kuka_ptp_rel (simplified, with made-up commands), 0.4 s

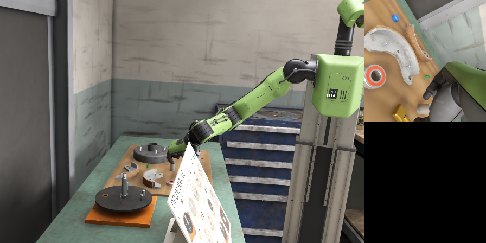R joints 8 47 85 -112 62, 332 -576 893, -51 -6 -86, 6 -100 4, 21, tips 15 21 124, 16 72 125, 6 43 74, -10 40 66. Torso joints 748. Base. Camera 1611 -134 1380, -92 -32 -22, -34 94 6

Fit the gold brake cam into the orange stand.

PTP_REL {A1 1.15, A2 -1.11, A3 -2.44, A4 0.03, A5 0.73}
GRIP(21.4)
